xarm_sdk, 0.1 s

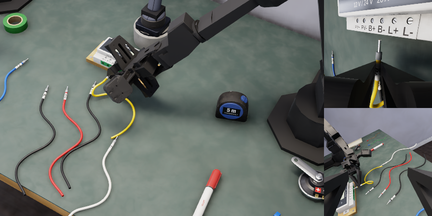R 308 -250 242, 15 95 -28, 92 -24 -32, 66. L 200 4 38, -2 -71 -70, -1 70 -71, 4. Camera 925 542 948, -58 -32 -75, -51 86 3
right.set_servo_cartesian([308.0, -250.0, 241.6, -131.5, -64.8, 29.6])
right.set_gripper_position(850)
left.set_servo_cartesian([199.9, 3.8, 37.5, -134.7, -1.2, 179.3])
left.set_gripper_position(54)

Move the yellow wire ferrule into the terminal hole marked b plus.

right.set_servo_cartesian([307.9, -250.0, 241.5, -131.6, -64.8, 29.7])
left.set_servo_cartesian([199.8, -6.5, 34.4, -134.8, -0.7, 178.9])
left.set_gripper_position(0)
